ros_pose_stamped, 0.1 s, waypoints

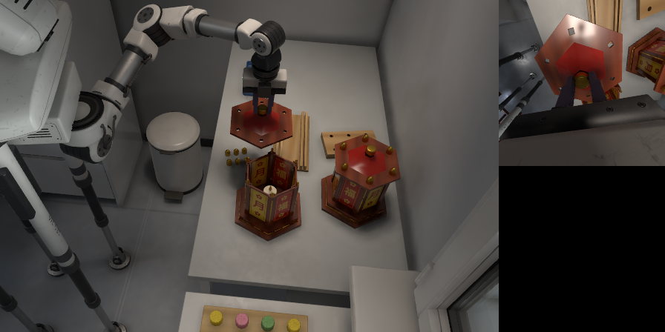R 704 72 269, 0 0 -100, 99 -12 0, 27. Base. Camera 564 -792 1102, 8 62 -78, 100 -9 3
pose: {position: {x: 0.7042, y: 0.0724, z: 0.2694}, orientation: {x: 0.749, y: 0.662, z: 0.000, w: 0.002}}
gripper: {position: 0.0268}
base: {forward: 0.0000, left: 0.0000, turn_left: 0.000}

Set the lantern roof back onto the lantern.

pose: {position: {x: 0.7080, y: 0.0407, z: 0.2747}, orientation: {x: 0.747, y: 0.665, z: -0.001, w: 0.001}}
gripper: {position: 0.0015}
base: {forward: -0.0003, left: 0.0000, turn_left: 0.000}
